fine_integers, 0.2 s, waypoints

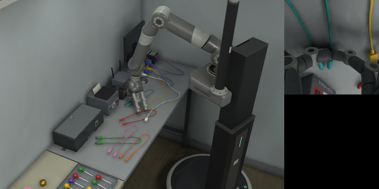R 511 262 13, -5 15 -99, -98 16 8, 0, tips 0 -13 158, 30 110 169, 0 7 161, -30 114 165. Base. Camera -971 1521 1523, 60 -54 -60, -66 -75 1
51131,26174,1300,-19903,23512,2258,0,0,-1250,15850,3034,11014,16886,0,732,16120,-3034,11412,16547,0,0,0

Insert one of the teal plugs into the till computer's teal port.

51145,26188,2484,-20002,23371,2185,27,0,-850,15650,3034,10905,16981,0,-68,15720,-3034,10612,17047,6,1,-1
